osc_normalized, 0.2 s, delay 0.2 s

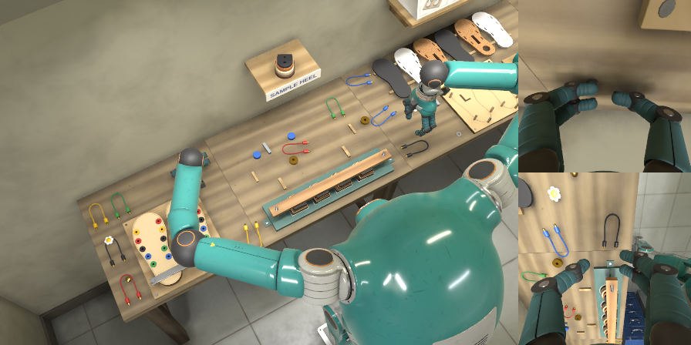R 378 -299 144, 0 0 -100, -100 -2 0, 43, tips 0 -30 146, 12 29 147, -12 29 147. L 656 359 7, 44 -1 -90, 0 100 -1, 17, tips 0 18 129, 12 -17 130, -12 -17 131. Base. Camera -198 455 1475, 44 -17 -88, -46 -88 -6

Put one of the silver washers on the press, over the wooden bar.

[0.000, 0.000, 0.000, 0.000, 0.000, 0.000, 0.32, 0.000, 0.000, 0.000, 0.000, 0.000, 0.000, 0.000, 0.000, 0.000, -0.009, -0.021, 0.108, -0.038, 0.097, 0.069, 0.71, 0.000, 0.000, 0.000, 0.000, 0.000, 0.000, 0.000, 0.000, 0.000, 0.000, 0.000, 0.000]
